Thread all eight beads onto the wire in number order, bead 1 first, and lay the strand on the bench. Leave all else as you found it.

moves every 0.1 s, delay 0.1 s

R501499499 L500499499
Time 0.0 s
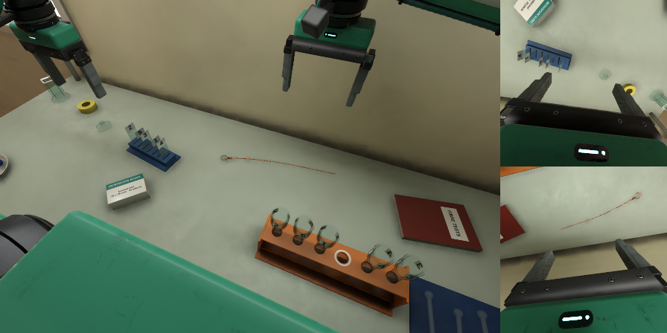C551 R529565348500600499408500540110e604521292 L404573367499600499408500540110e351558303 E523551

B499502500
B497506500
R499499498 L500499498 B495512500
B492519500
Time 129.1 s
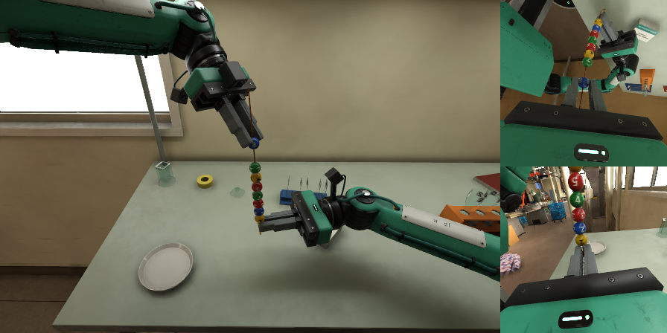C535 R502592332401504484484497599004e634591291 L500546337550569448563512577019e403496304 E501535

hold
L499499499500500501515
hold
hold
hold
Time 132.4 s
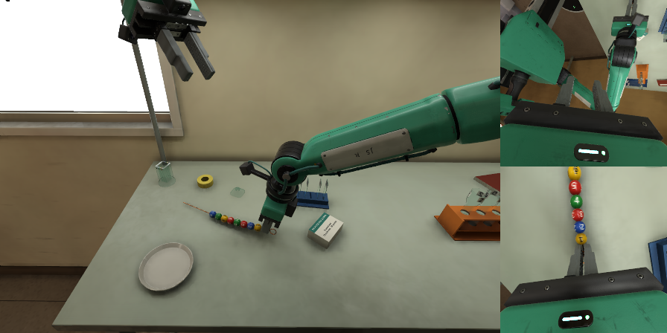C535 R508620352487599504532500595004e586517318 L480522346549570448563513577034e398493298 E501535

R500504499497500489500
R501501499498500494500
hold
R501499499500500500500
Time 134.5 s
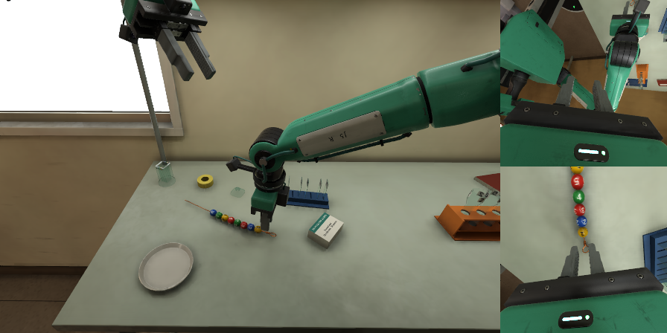C535 R509609350500600500533500594018e584511315 L480522346549569448563513577034e398493299 E501535

R507465485e511481485
R505477489
hold
R501498498
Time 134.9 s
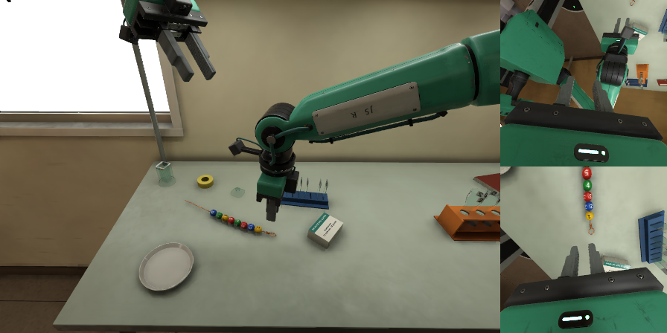C535 R511598346500600500533500594018e588505310 L480522346549569448563513577034e398493299 E501535

hold
R500499499
hold
hold
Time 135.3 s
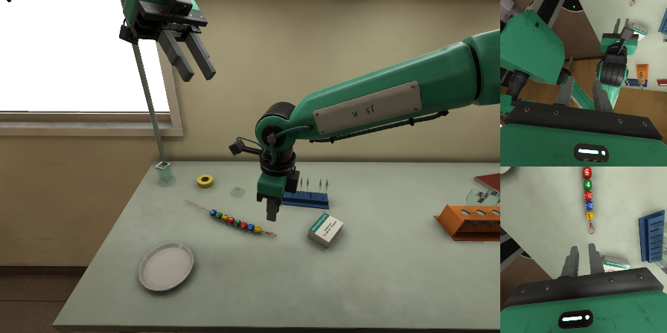C535 R511599345500600500533500594018e588505310 L480522346549569448563513577034e398493299 E501535

hold
hold
hold
hold
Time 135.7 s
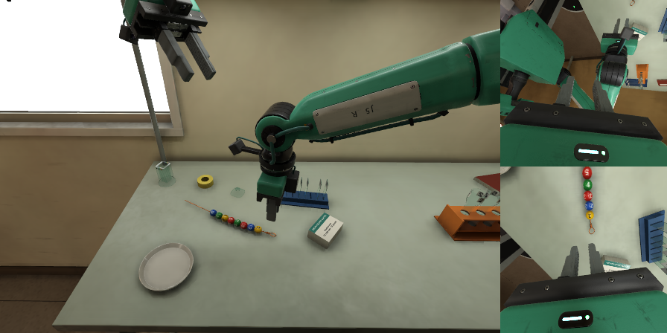C535 R511599345500600499533500594018e588505310 L480522346549569448563513577034e398493299 E501535

hold
hold
hold
hold
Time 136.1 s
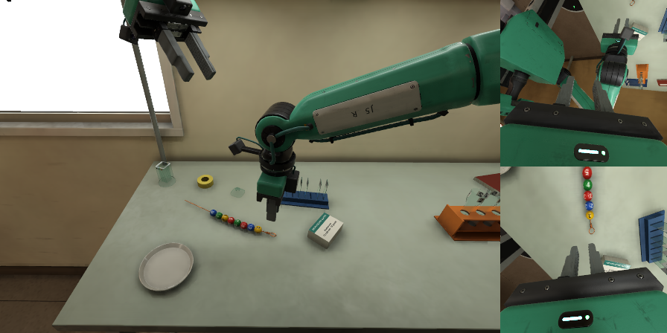C535 R511599345500600500533500594018e588505310 L480522346549569448563513577034e398493299 E501535

done
